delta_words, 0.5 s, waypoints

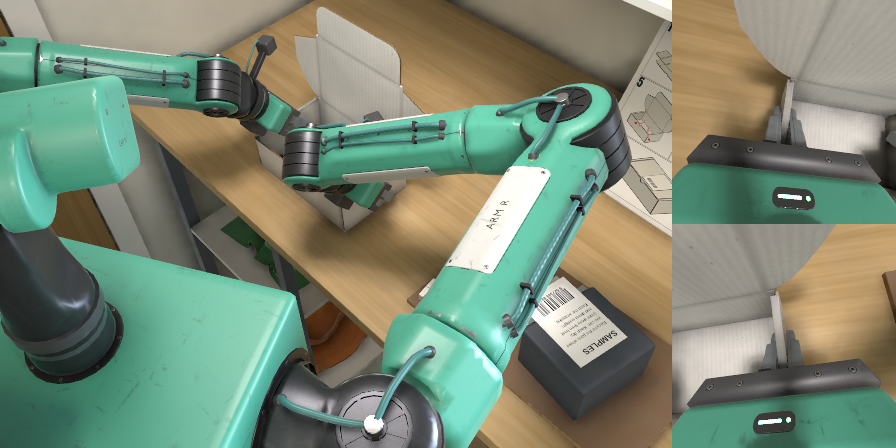R -5 884 819, 47 79 40, 67 -2 -74, 9. L -142 862 978, 49 76 43, 67 -1 -75, 8. Base. Camera 909, -7 76 65, 100 9 0

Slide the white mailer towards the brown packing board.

R down 4 away 2 tipaway 1 tipright 2 close 2 L right 1 down 33 near 1 tipnear 1 close 1 B500500500
